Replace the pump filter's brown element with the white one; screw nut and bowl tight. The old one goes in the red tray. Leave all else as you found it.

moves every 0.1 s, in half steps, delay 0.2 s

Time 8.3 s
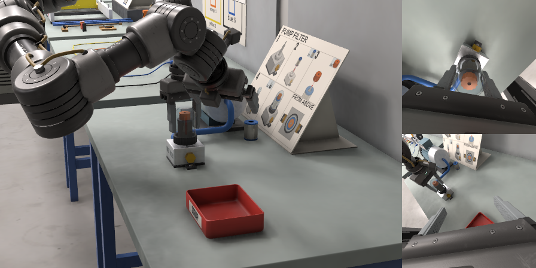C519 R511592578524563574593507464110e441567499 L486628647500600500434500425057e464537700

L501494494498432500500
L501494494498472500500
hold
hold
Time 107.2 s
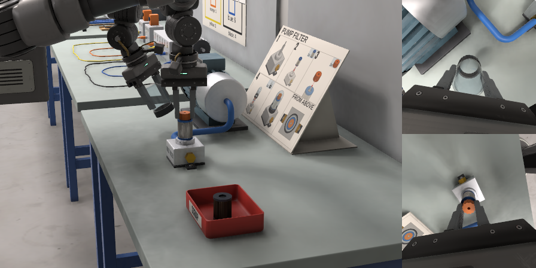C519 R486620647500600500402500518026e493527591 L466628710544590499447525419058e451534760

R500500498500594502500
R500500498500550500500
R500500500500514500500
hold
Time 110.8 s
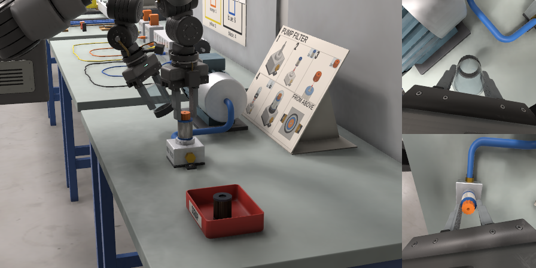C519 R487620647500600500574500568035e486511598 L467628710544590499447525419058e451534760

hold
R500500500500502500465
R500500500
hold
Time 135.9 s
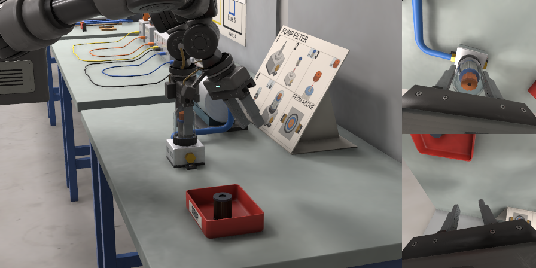C519 R525608592550587503447528580044e478526535 L486628647499600500531500405074e460525694

hold
L500486500
L500464500
L500436500
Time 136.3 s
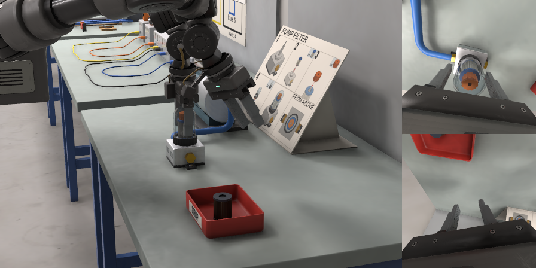C519 R525608592550587503447528580044e478526535 L486626647499600500529500404076e460524694

L500408500
L499402504500500498500
L498418510499500496500
L495444519497500493500
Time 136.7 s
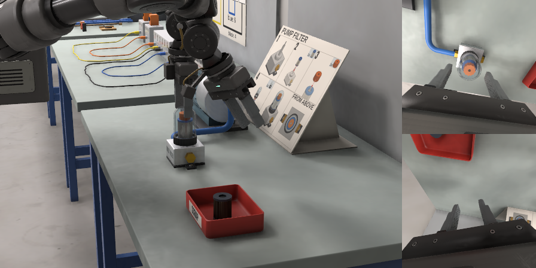C519 R525608592550587503447528580044e478526535 L486611647500600500528500404076e456512696

L497462532496500491500
L493472554494500482500
L488476579492500471500
L483478599490500463500
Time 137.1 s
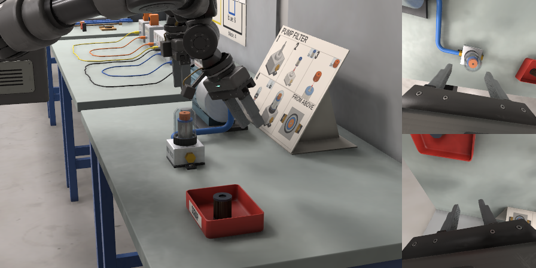C519 R525608592550587503447527580044e478526535 L485602653508600497528495404076e452504705

L481476607489500460500
L483478599488500464500
L486484575492500473500
L491490547496500483500
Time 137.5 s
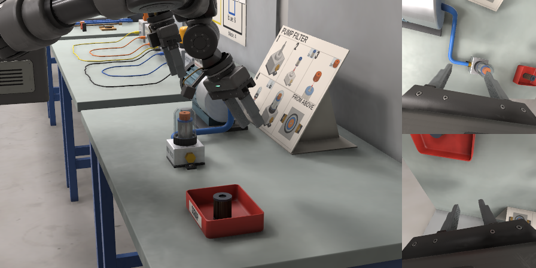C519 R525608593550587503447528580044e478526535 L481597673534593490525480405076e446497730

L497496520
hold
hold
hold
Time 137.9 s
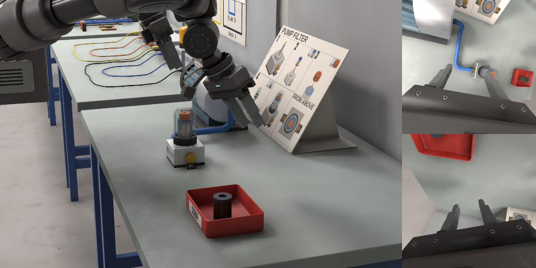C519 R525608592550587503447528580044e478526535 L480596680541590488523477406076e443497737

hold
hold
hold
hold
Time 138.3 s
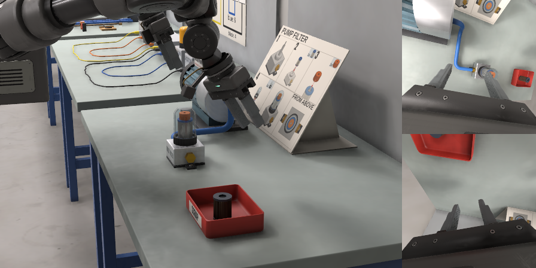C519 R525608592550587503447528580044e478526535 L480596680541590488523477406076e443497737

hold
hold
hold
hold
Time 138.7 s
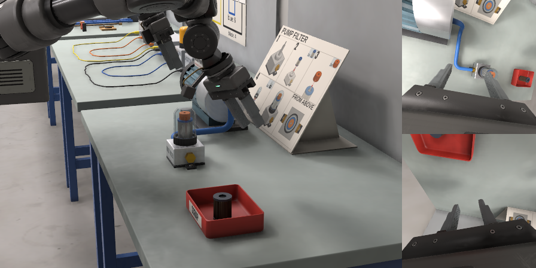C519 R525608592550587503447528580044e478526535 L480596679541590488523477406076e443497737

hold
hold
hold
hold
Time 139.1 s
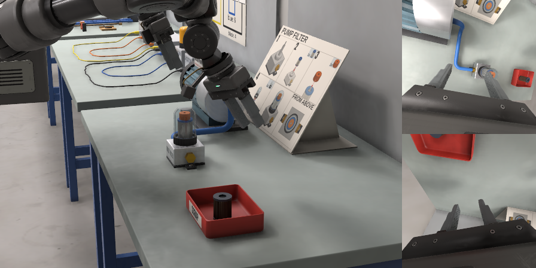C519 R525608592550587503447528580044e478526535 L480596680541590488523477406076e443497737

done
